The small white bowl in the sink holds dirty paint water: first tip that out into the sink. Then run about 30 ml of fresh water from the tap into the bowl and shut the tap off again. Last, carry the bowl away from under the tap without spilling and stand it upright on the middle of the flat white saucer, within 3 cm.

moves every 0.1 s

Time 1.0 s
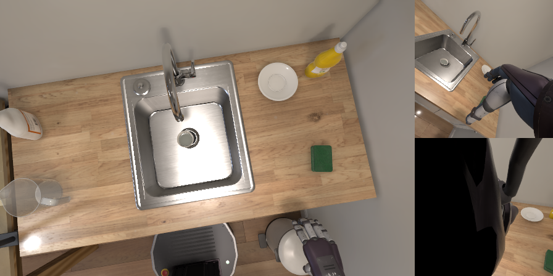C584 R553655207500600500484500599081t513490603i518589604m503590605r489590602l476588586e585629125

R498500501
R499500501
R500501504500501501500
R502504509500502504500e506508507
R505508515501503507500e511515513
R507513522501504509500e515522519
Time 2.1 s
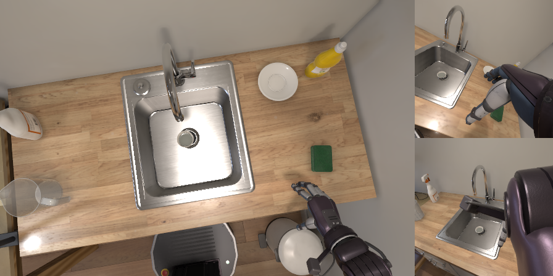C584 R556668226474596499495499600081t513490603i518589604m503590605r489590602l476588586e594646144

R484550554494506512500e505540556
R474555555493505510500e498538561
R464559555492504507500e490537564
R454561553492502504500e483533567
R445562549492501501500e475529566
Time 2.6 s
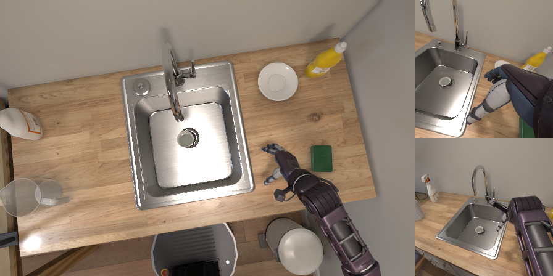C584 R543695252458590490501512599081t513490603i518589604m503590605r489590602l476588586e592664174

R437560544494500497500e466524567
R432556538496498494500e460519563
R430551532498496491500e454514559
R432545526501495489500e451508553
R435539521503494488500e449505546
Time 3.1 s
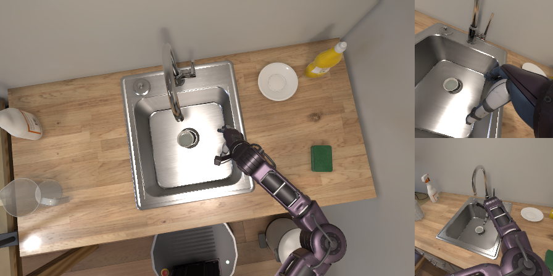C584 R509724271470594481498519598081t513490603i518589604m503590605r489590602l476588586e572673204

R439532517506494487500e448502540
R444525514508493487500e449498534
R449520512509493487500e451496528
R457514510509493489500e456494522
R464509508509494490500e462493516
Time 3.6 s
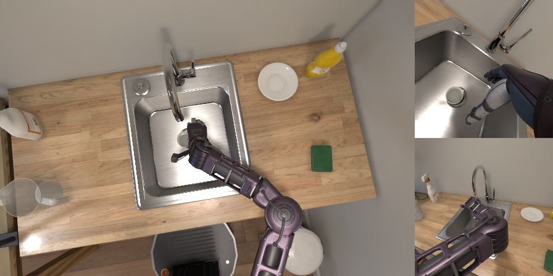C584 R485735278492599491489508599081t513490603i518589604m503590605r489590602l476588586e547672220

R471505506509495492500e470494511
R476503504507496494500e475495508
R484502503505497496500e483497505
R491500501503498498500
R496499500
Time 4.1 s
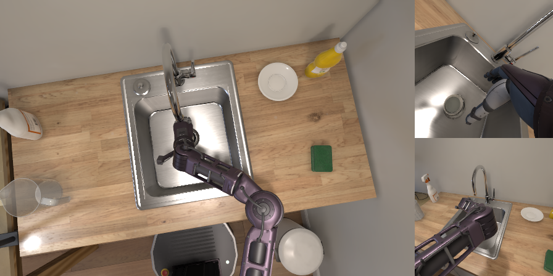C584 R477736280500600500484500599081t513490603i518589604m503590605r489590602l476588586e536670223

hold
R499499499
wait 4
R499499498
hold
R499499498
hold
hold
hold
R499501499e500501500
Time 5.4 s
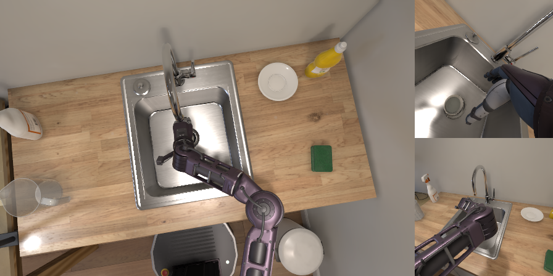C584 R477736280500600500484500599081t513490603i518589604m503590605r489590602l476588586e536670223

R499507499e500507500
R499515499e500515500
R500522499e500522500
R500527499e499526500
R499524499e499523500
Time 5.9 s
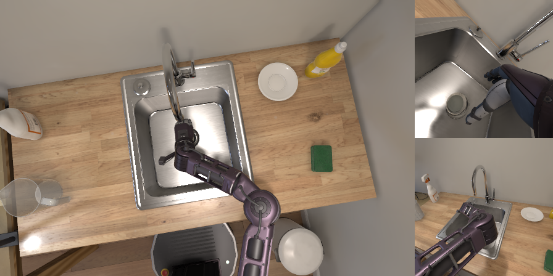C584 R477746280500600500484500599081t513490603i518589604m503590605r489590602l476588586e536677223

R499522498e500521500
R499520499e500521500
R499520499e500522500
R499519499e500521500
R499520498e500520500
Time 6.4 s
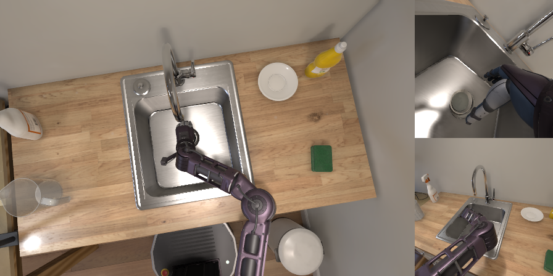C584 R477755280500600500484500599081t513490603i518589604m503590605r489590602l476588586e536688223

R499519499e500519500
R500519499e501520500
R499521499e500522500
R499520499e500522500
R499520499e500521500
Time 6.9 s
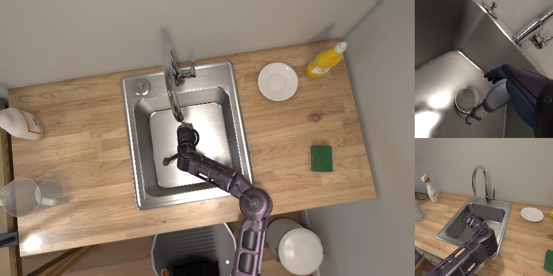C584 R477766280500600500484500599081t513490603i518589604m503590605r489590602l476588586e536698223

R499516499e501519500
R500512499e502515500
hold
hold
hold
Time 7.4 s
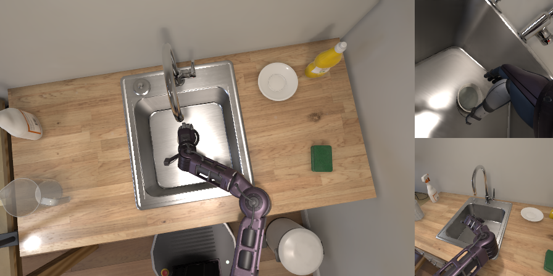C584 R477770280500600500484500599081t513490603i518589604m503590605r489590602l476588586e536704223

hold
R499500499
hold
R499503499
R499508500
R499516500
R499523501500499499500
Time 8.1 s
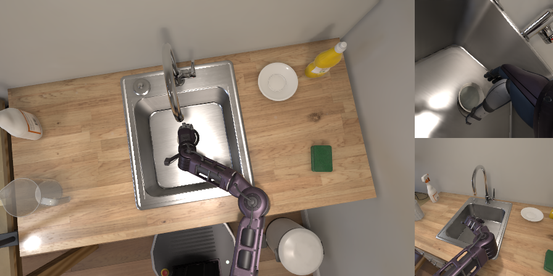C584 R477773280500600500484500599081t513490603i518589604m503590605r489590602l476588586e536706223

R499527500
R499525500t500502501i500498501m500498500r500498500l500498501
R499520499t500505501i500495501m500495500r500495500l500497502
R499514499t500504501m500495500r500495500
R499507499t500504501i500499500m500499500l500498501
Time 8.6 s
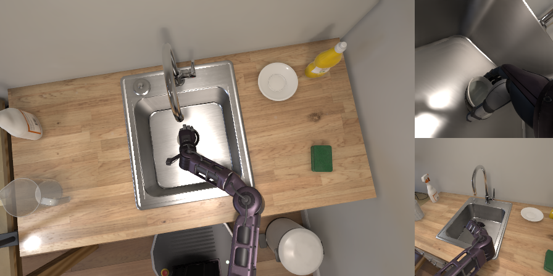C584 R477783280500600500483500599080t513493604i518585605m503586605r490586602l476586587e533712223

Rt500501500i500501500m500498500
Ri500499500
Rt500502500i500497500r500498500l500501500
Rt500505500i500495500m500495500r500495500l500499500
Rt500505500i500495500m500495500r500495500
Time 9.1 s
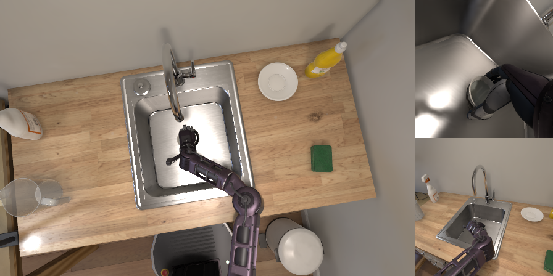C584 R477785280500600500483500599075t513496605i518583605m503584605r490584602l476585587e533713223

Rt500504500i500495500m500495500r500495500l500495502
Rt500504500i500495500m500495500r500495500l500495502
Rt499500500i500501500m500495500r500495500l500494502
Ri500501500m500495500r500495500l500495501
Rt500499500m500495500r500495500l500496500
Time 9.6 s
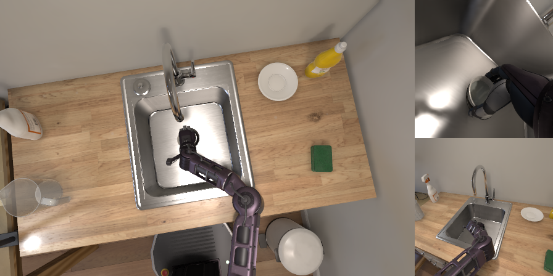C584 R477784280500600500483500599065t512500604i518579605m503575605r490575602l478572593e533713223

Rm500495500r500495500l499499499
Rt500503500i500498500m499500500r500498500l499503499
Rt500509501i500496501m500500499
Rt500514501i500494501m500499500
Ri500494501m501496500
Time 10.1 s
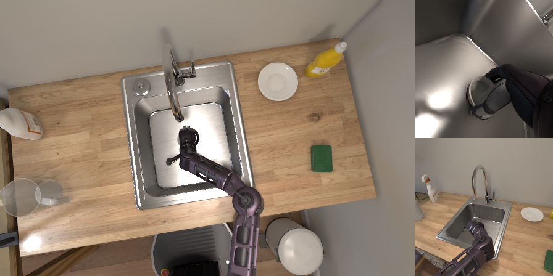C584 R477784280500600500483500599061t513502605i518578606m503574605r490571602l478569593e533713223

Ri500493500m500495500l499503499
Rr500499500
hold
hold
hold
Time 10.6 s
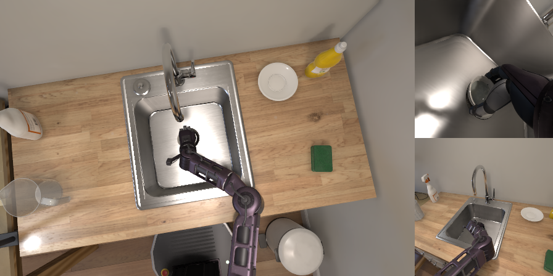C584 R477784280500600500483500599059t513503605i518576605m503574605r490571602l477570593e533713223

hold
hold
hold
hold
hold
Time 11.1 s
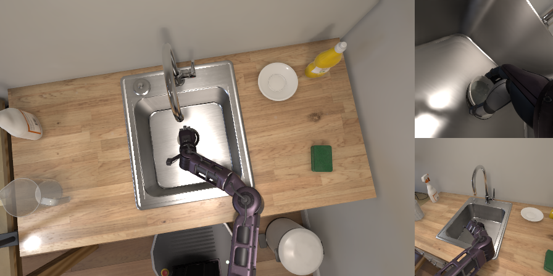C584 R477784280500600500483500599059t513503605i518576605m503574605r490571602l477570593e533713223

hold
hold
hold
hold
hold
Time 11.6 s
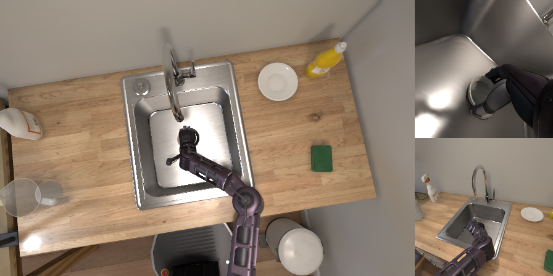C584 R477784280500600500483500599059t513503605i518576605m503574605r490571602l477570593e533713223

R499495499
R499491499
R499485499499500502500
R498482498498500504500e505487502
R496480498496500508500e508487501
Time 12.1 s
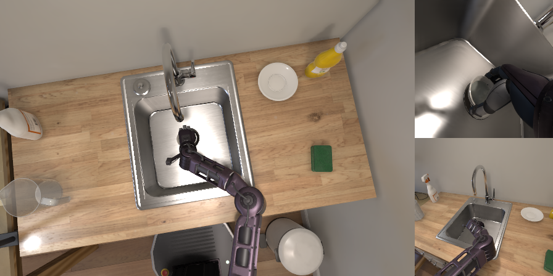C584 R476781280499600499483501599059t513503605i518576605m503574605r490571602l477571593e534710223

R495481497494499511500t499510500i499495501m501495499l500501499
R494484496491499514500
R493486496490498517500
R493489496490499518500
R492490496490499519500
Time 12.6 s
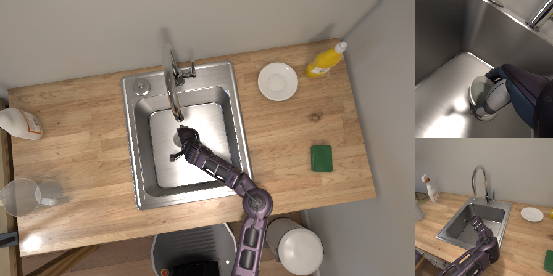C584 R473773278475596485480510597059t512503605i518577606m504574605r490571602l478569593e540708222

R492490496490499518500
R491491496489498518500
R492490496489499519500
R492490496489499519500
R493486498490499519500t501512500i500493500m500495500r500499500l499502498
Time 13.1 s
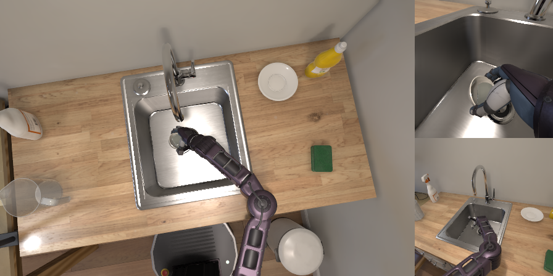C584 R468768276448579468473521594059t512503605i518577606m504574605r490571602l478569593e542714220

R493483499490499518500
R494478501489500518500
R495475503489500518500
R496472505489501519500
R496471505490501519500
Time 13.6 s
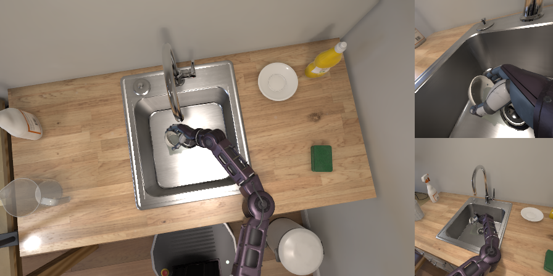C584 R465757277428553456465528590058t512504605i518576605m503574605r490571602l477571591e541720219

R495471505490501519500
R495471505489500518500
R495471506489500518500
R495471505489501518500
R495471505490501518500
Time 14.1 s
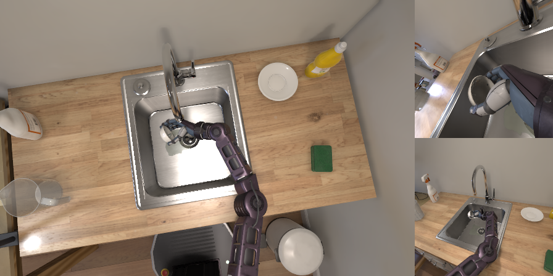C584 R463743280417523450458531585058t512504605i518576605m503574605r490571602l477571591e535722220

R495471505490501518500
R495472504490501518500
R495476503491501516500
R496481502493500513500
R497486502495500509500
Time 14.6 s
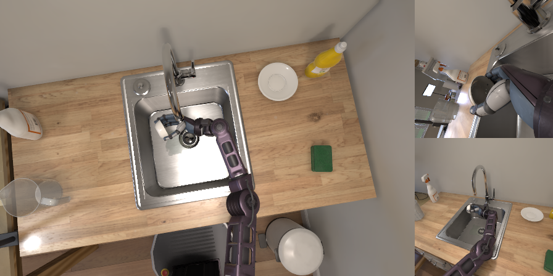C584 R461729283414488450449532580058t512504605i518576605m503574605r490571602l477571591e529722221

R498491501497500505500
hold
hold
hold
hold
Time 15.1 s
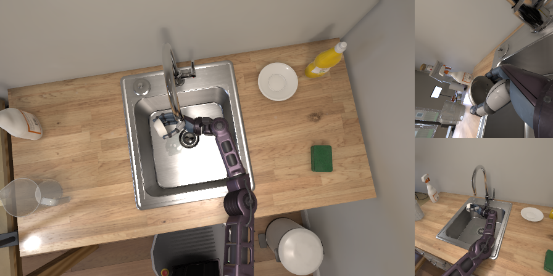C584 R461726283415483451448532579058t512504605i518576605m503574605r490571602l477571591e527722221

R499500498
R500502498501500498500
R501506497503500495500
R503511496505501490500
R504516495507501487500
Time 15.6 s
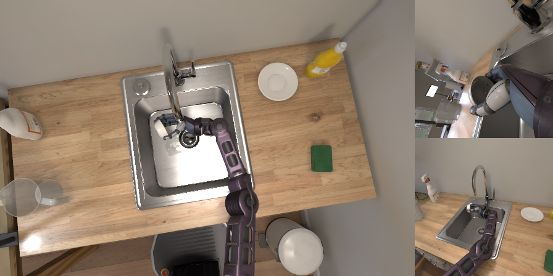C584 R461728283414488450449532580058t512504605i518576605m503574605r490571602l477571591e529722221

R506519494509501484500
R506522494510500482500
R506523494510500481500
R506523494510500481500
R506523493511501481500
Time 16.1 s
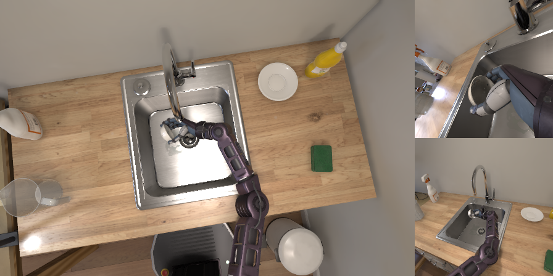C584 R464739281414519452459532585058t512504605i518576605m503574605r490571602l477571591e537722219

R506523493511501481500
R505523493510501481500
R505522494510500482500e512489499
R505522494510500481500
R505522494511500481500
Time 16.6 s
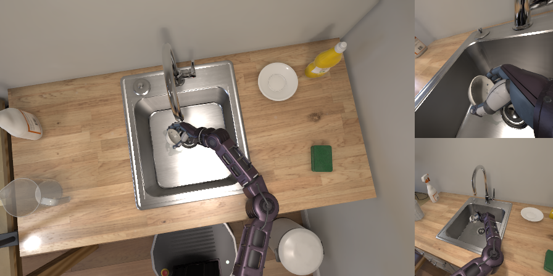C584 R468753278427555460470527591058t512504605i518576605m503574605r490571602l477571591e544718218

R505521496511501481500
R505519498510500482500
R506517501510500481500
R506515504510500481500
R507514506510500481500
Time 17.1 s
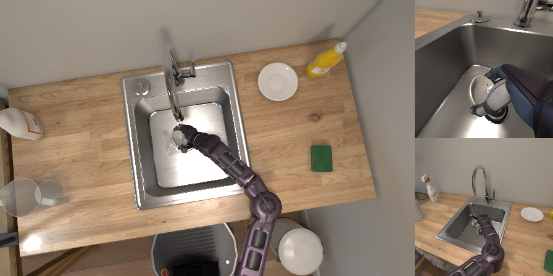C584 R471763278446579471477520595058t512504605i518576605m503574605r490571602l477571591e545713219

R507514507510500481500
R507513507510500481500
R507514507510500480500
R506513507510500481500
R506514506510500481500
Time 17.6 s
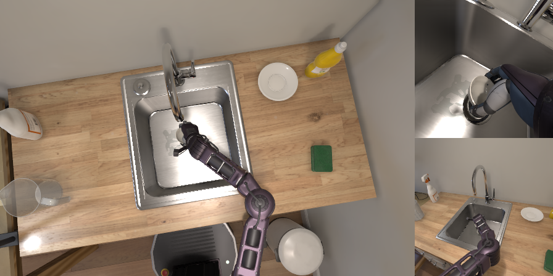C584 R476771283477596487482509598058t512504605i518576605m503574605r490571602l477571591e540710222

R505514505510500483500e486498504
R505515505509500485500
R504516504506500488500
R502518502504500492500
R501517500502500496500
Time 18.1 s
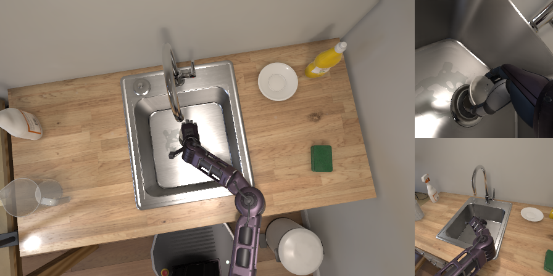C584 R479779286499600499483501599058t512504605i518576605m503574605r490571602l477571591e533711223

R500515499
R500510499
R499506499t500509500i500495500m500496499r500498500l500499500
R499503499t500503500i500498500m500498500r500499500l500499500
Rt500499500i500501500m500501500r500501500l500501500
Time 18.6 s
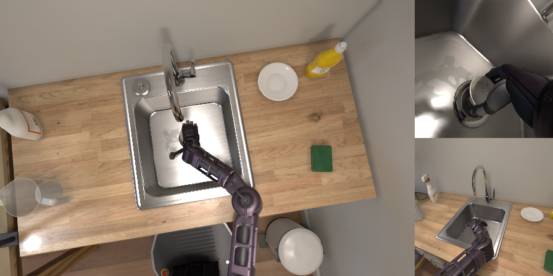C584 R480784286500600500483500599059t512504604i518576605m503574605r490570602l477570591e532715223

Rt500497500i500504500m500504500r500504500l500503500
Rt500496500i500505500m500506500r500506500l500505500
Rt500489499i500510500m500512500r500513500l500514495
Rm500509500l500512496
Rt501494500i499503500r500509500
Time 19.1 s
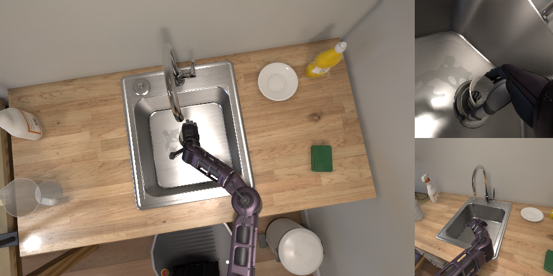C584 R479784286500600500483500599081t512493604i518588605m503585606r489582602l476583588e532715223

Rr500505500
Rl500501500
Rt500501500
hold
hold
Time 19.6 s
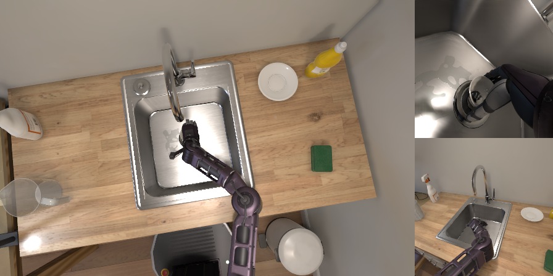C584 R480784286500600500483500599081t513492604i517587605m503586605r489587602l477585587e532715223

R500494499
R500487499t500507501i500496500m500495500r500495500l500495503
R501476501501501502500t500514501i500489500m500489500r500489500l500490504
R503469502502503504500m500489500r500489500l500490504
R507462504503506508500t500510500i500494499m500488500r500489500l500491502e521482498
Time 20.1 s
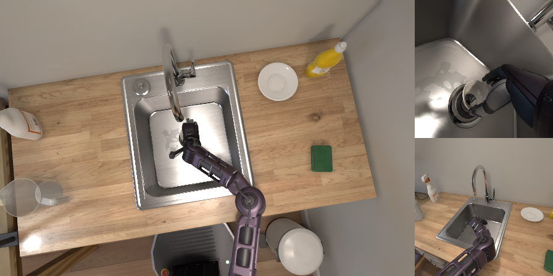C584 R480777287498600501485499599060t513503605i517576606m503577605r489578602l476576591e535711223

R510461506504508511500t500510500i500492499m500488500r500489500l500486501e524482496
R513461508504509514500t500512500i500489500m500488500r500489500
R514463509505510516500t500511500i500489500m500488500r500488500l500489500
R515465510505511517500t500510500i500488500m500489500r500488500l500497500
R515464510506512517500t500503500i500492500m500494500r500494500l500496500
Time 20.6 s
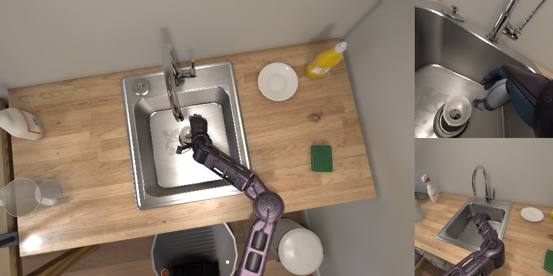C584 R486759291476596510502490599030t513518605i517563606m503559606r489560603l476560592e547705220

R515465510505512517500t500504500i500494500m500496500r500496500
R515465509506512517500t500504499m500498499
R514466509506511517500t501512497i500495499m500496499e517496492
R514466510506511517500t500501500i500499500m500500499e515494493
R512466513505511517500m500501500e510496495
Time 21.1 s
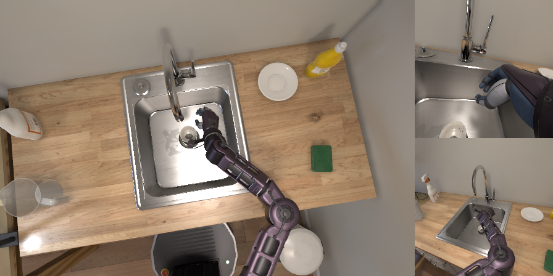C584 R492742297453584526525485596014t513527603i517555605m503554605r489557603l476558592e556703216

R510468516505512516500t499496501
R507469521506512516500
R502471525506512517500
R499472529506511517500
R498473531506511517500
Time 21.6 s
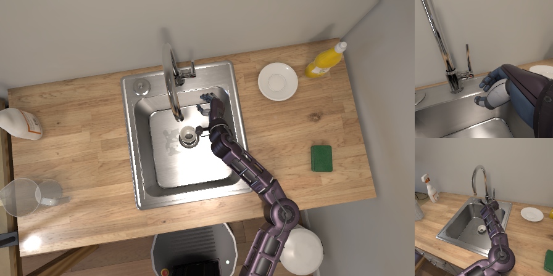C584 R495728307439568541545487588020t513523604i517556605m503556605r489556603l476558592e554704217

R498473532506512516500
R498473531506512517500
R496474531506511516500e471498511
R495476531505511515500e466494512
R492481529505509512500
